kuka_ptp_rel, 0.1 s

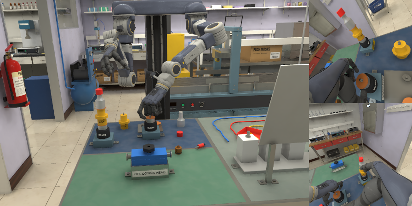R joints 31 4 -3 140 20 -92 45, 414 -258 288, 49 49 -72, 70 -72 -2, 96, tips 15 -12 123, 24 105 124, 6 106 125, -10 40 66, -22 39 60. L joints -2 80 -115 58 93 -26 2, 538 -133 89, 0 0 -100, -50 86 0, 34, tips 15 -13 109, 15 -80 110, 6 -44 69, -10 -41 60, -22 -40 55. Torso joints 707. Base. Camera 1572 -254 488, -94 13 -30, 14 99 -3

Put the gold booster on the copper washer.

R: PTP_REL {A1 0.71, A2 -0.63, A3 0.57, A4 -0.66, A5 2.17, A6 1.09, A7 -3.01}
R: GRIP(91.1)
R: SET_thumb({thumb_x 0.1, thumb_y 7.7, thumb_z 0.9})
R: SET_index({index_x -0.1, index_y -11.1, index_z 1.0})
R: SET_middle({middle_x 0.2, middle_y -8.0, middle_z 0.0})
L: PTP_REL {A1 0.08, A2 0.42, A3 0.08, A4 0.39, A5 -0.07, A6 -0.26, A7 0.34}
L: GRIP(34.6)
L: SET_little({little_x 0.8, little_y 1.4, little_z 2.3})
